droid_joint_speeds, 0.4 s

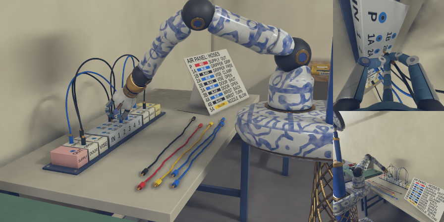R joints -31 61 -41 94 -50 -4 98, 718 -54 108, 63 -33 -70, 63 -31 71, 2, tips 0 -4 141, 11 2 144, -11 3 144. Torso joints 595. Base. Camera 110 1279 530, 27 -92 -27, -96 -27 -3

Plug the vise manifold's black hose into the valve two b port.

[0.42, 0.06, 0.41, -0.42, -0.14, 0.25, -0.14, 0.94, 0.000, 0.000, 0.000, 0.000, 0.000, 0.000, 0.000, 0.000, 0.000, 0.000, 0.000, 0.000, 0.000]
